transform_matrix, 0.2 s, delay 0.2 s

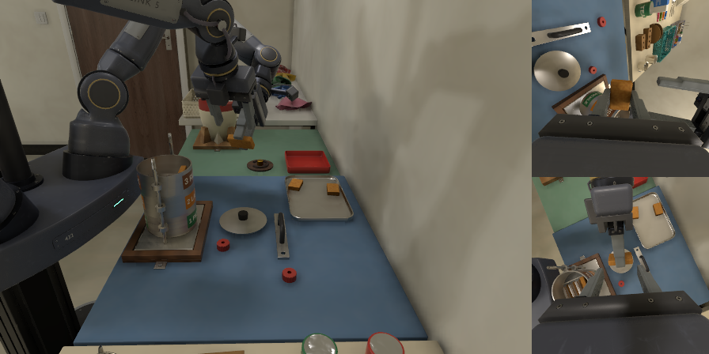R 430 162 288, 0 44 -90, 100 1 0, 60. L 430 201 232, 1 -78 -63, 0 -63 78, 36. Base. Camera 704 -469 502, -27 85 -45, 95 31 1
right matrix: -0.011 1.000 -0.003 0.430 0.898 0.012 0.440 0.162 0.440 0.002 -0.898 0.288; gripper: 0.060
left matrix: 1.000 0.001 0.012 0.430 0.010 -0.627 -0.779 0.201 0.006 0.779 -0.627 0.232; gripper: 0.036
base: 0.000 0.000 0.000

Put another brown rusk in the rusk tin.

right matrix: -0.014 1.000 -0.005 0.431 0.897 0.014 0.441 0.166 0.441 0.001 -0.897 0.282
left matrix: 1.000 0.006 0.010 0.430 0.011 -0.620 -0.785 0.193 0.001 0.785 -0.620 0.227; gripper: 0.034
